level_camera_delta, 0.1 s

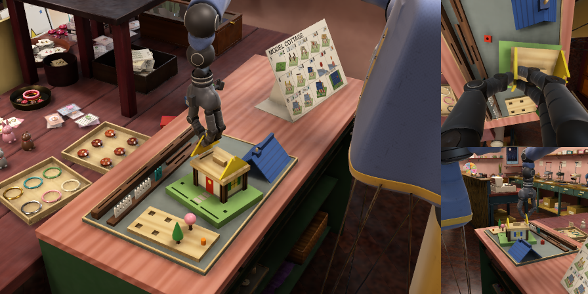R -45 923 1395, 3 100 -3, 71 -5 -70, 0, tips 0 -11 176, 15 12 177, -15 11 178. Camera 1107, 0 57 82, 100 0 0

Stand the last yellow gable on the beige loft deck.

R502506497500500499501t500516492i500488495m500487495
